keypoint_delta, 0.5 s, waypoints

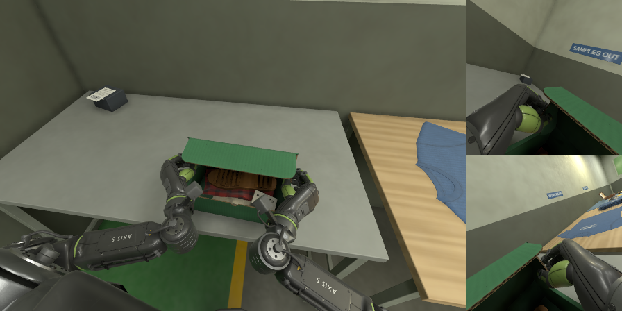R 154 430 347, -4 29 95, 94 -30 14, 0, tips 17 42 124, 22 58 126, 3 51 125, -12 47 120, -27 49 109. L -117 428 403, 38 30 88, 83 31 -46, 0, tips 19 -41 124, 22 -58 127, 5 -50 125, -12 -49 120, -27 -48 109. Base. Head 21 46. Camera 597, 0 72 70, 100 0 0

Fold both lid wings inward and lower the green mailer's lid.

R495557480499468507498464506t493519491i498485495m501492495r500500500l500500500 L496558481502467509503463507t490481491i498519493m500506497r500500500l500500500
